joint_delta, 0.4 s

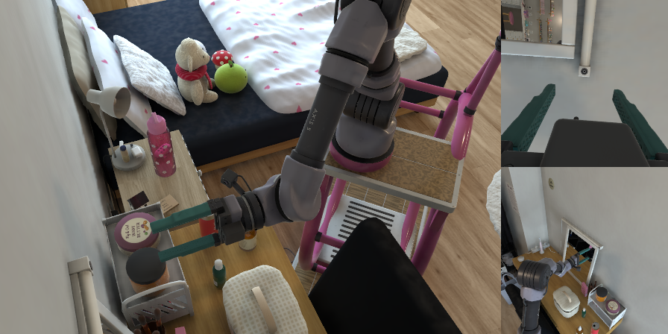R joints 7 22 0 117 -154 68 44, 873 -327 1312, 72 -70 0, 0 0 100, 80. Camera 1199 -31 1978, -61 -25 -75, -39 92 1

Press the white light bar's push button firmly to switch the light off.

R491490501518504514496500
